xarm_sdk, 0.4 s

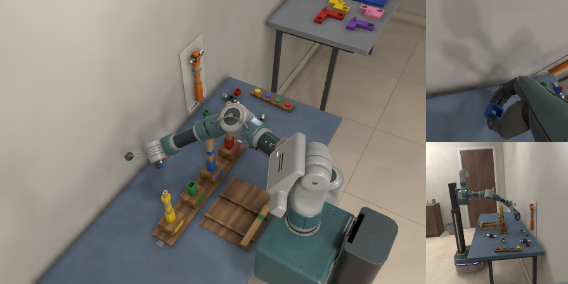R 718 -199 59, 0 -1 -100, 70 -71 1, 21, tips 15 29 124, 24 64 125, 7 65 125, -10 41 57, -21 41 53. Base. Camera -67 495 1304, 39 -54 -74, -83 -55 -4
arm.set_servo_cartesian([718.0, -198.8, 58.6, 179.5, 0.3, 44.4])
arm.set_gripper_position(182)
arm.move_thumb(15.2, 28.6, 124.0)
arm.move_index(24.4, 63.8, 125.2)
arm.move_middle(6.6, 64.7, 125.1)
arm.move_ring(-9.5, 41.2, 57.5)
arm.move_little(-21.4, 41.0, 52.6)
base.move(0.0, 0.0, 0.0)

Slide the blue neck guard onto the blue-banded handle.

arm.set_servo_cartesian([698.0, -191.6, 158.7, 179.6, 3.0, 61.0])
arm.set_gripper_position(52)
arm.move_thumb(17.0, 45.2, 118.7)
arm.move_index(22.8, 54.4, 122.3)
arm.move_middle(6.1, 57.1, 122.1)
arm.move_ring(-10.0, 41.7, 56.5)
arm.move_little(-21.2, 41.4, 51.8)
base.move(-0.2, -0.2, 0.0)
